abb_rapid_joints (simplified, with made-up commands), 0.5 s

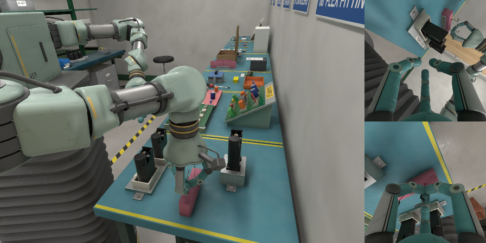R joints 82 49 -91 91 -126 101 1, 529 -313 63, 0 0 -100, -99 -17 0, 0, tips 0 -8 133, 7 4 133, -7 4 132. L joints 90 39 -115 126 -124 16 69, 392 -29 122, 7 -83 -55, 85 -24 47, 20, tips 0 18 146, 15 -9 147, -15 -9 146. Torso joints 346. Camera 515 -701 438, 2 89 -46, 100 -6 -5
T_ROB_R: MoveAbsJ [82.4,49.2,-90.7,90.8,-126.4,100.8,1.3], v10, fine, tool0;
T_ROB_R: g_MoveTo 0.0;
T_ROB_R: Set_thumb [0.0,-7.7,132.9];
T_ROB_R: Set_index [7.0,3.9,132.9];
T_ROB_R: Set_middle [-6.8,4.2,132.3];
T_ROB_L: MoveAbsJ [89.8,39.2,-115.0,125.9,-124.4,16.0,68.6], v10, fine, tool0;
T_ROB_L: g_MoveTo 19.7;
T_ROB_L: Set_thumb [0.0,17.9,146.4];
T_ROB_L: Set_index [15.5,-8.9,146.7];
T_ROB_L: Set_middle [-15.4,-9.1,146.2];
Set_torso [346.1];

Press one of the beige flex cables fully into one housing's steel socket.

T_ROB_R: MoveAbsJ [86.1,49.7,-90.9,92.2,-125.6,104.4,0.3], v30, fine, tool0;
T_ROB_R: Set_thumb [0.0,-6.0,131.3];
T_ROB_R: Set_index [3.9,2.0,131.0];
T_ROB_R: Set_middle [-4.2,2.5,130.1];
T_ROB_L: MoveAbsJ [89.8,39.2,-115.0,126.0,-124.5,16.0,68.6], v10, fine, tool0;
T_ROB_L: g_MoveTo 20.1;
T_ROB_L: Set_thumb [0.0,17.3,146.0];
T_ROB_L: Set_index [15.4,-8.8,146.8];
T_ROB_L: Set_middle [-15.3,-9.1,145.9];
